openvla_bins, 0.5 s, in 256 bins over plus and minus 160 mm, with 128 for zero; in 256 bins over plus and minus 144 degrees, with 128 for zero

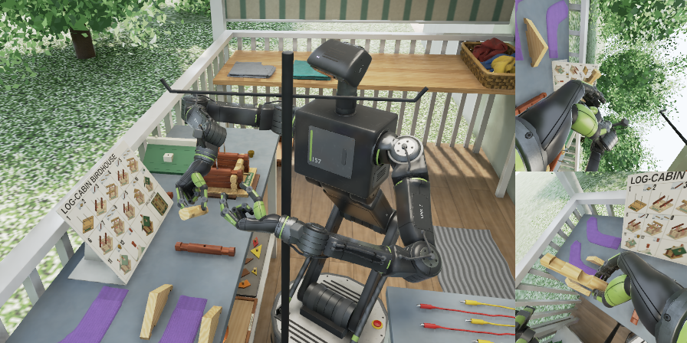R -167 102 1156, 32 89 -31, -92 37 10, 19, tips 15 28 124, 24 62 126, 6 62 125, -10 43 56, -22 42 51. L -57 52 1045, -50 -83 27, 85 -52 -4, 36, tips 15 -21 124, 24 -73 125, 6 -73 125, -10 -40 66, -22 -39 59. Base. Camera 942, -3 -85 -53

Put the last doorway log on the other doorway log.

192 80 118 121 130 121 10 128 128 128 128 128 128 128 128 128 128 128 128 128 128 128 129 144 139 128 128 128 97 128 128 128 128 128 128 128 128 128 128 128 128 128 128 128 128 128 128
